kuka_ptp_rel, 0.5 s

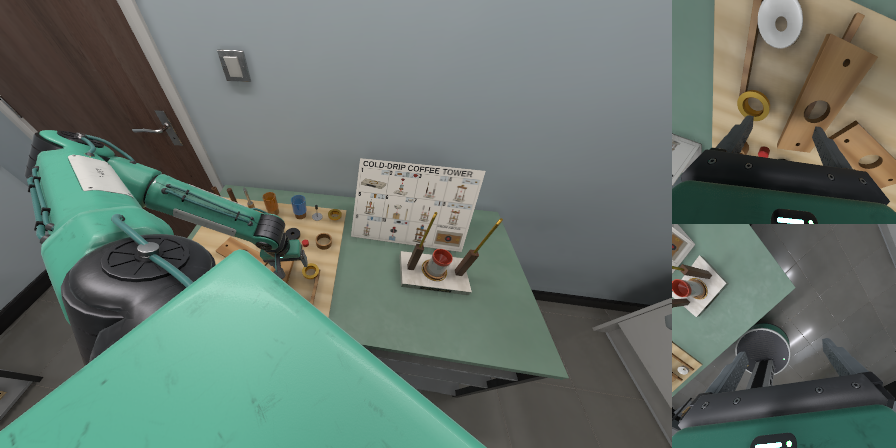R joints 108 64 -94 118 -77 97 -125, 487 -311 1148, 0 0 -100, 0 -100 0, 110. L joints 63 88 -108 132 44 -54 -80, 333 411 818, 18 2 -98, -63 77 -10, 88. Torso joints 685. Base. Head 38 49. Camera 115 49 1473, 51 41 -76, 62 -78 0

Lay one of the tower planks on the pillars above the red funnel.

R: PTP_REL {A1 -0.04, A2 -0.06, A3 -0.02, A4 -0.10, A5 -0.02, A6 -0.01, A7 -0.05}
L: PTP_REL {A1 -3.18, A2 3.42, A3 -2.07, A4 1.20, A5 -10.50, A6 0.03, A7 -3.95}
